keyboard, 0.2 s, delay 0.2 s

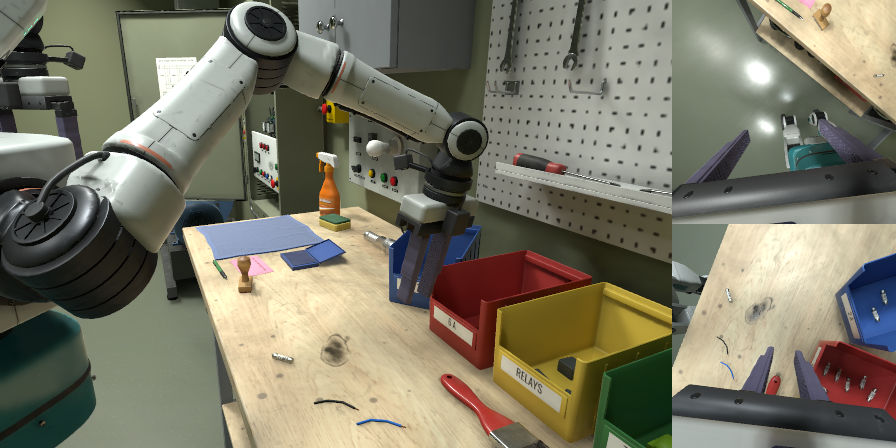R 128 321 665, -19 98 10, 78 9 61, 38. L -486 147 734, 0 100 0, 93 0 -37, 128. Camera 442, 0 29 96, 100 1 0

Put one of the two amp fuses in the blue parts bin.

R> a44 f14 s3 i2 q5 j1 x5
